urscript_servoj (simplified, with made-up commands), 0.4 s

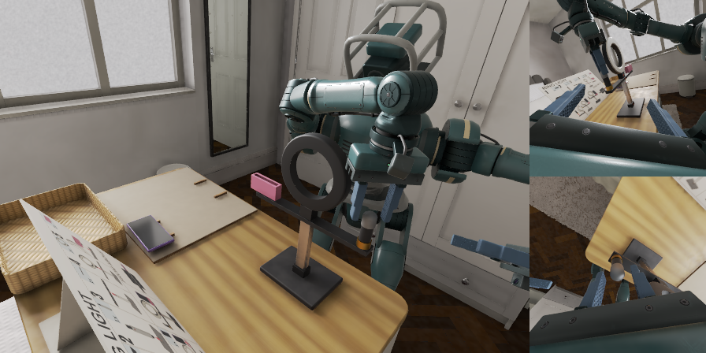R joints 118 -8 -97 42 -64 105 26, 512 39 1046, -1 -4 -100, 42 -91 3, 45. L joints 95 70 -105 93 11 67 -136, 460 211 1004, 4 -100 9, -84 -8 -53, 110. Torso joints 260. Base. Camera 995 42 1334, -82 -35 -45, -42 91 4
right: servoj([2.0626, -0.1347, -1.7013, 0.7370, -1.1099, 1.8412, 0.4567])
right: rq_move(151)
left: servoj([1.6605, 1.2278, -1.8394, 1.6318, 0.2001, 1.1609, -2.3786])
left: rq_move(0)
set_torso([0.260])
set_base([0.000, 0.000, 0.0000])

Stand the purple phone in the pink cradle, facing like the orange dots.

right: servoj([2.0991, -0.1640, -1.6858, 0.6658, -1.0997, 1.8945, 0.4308])
set_base([0.000, 0.000, -0.0001])
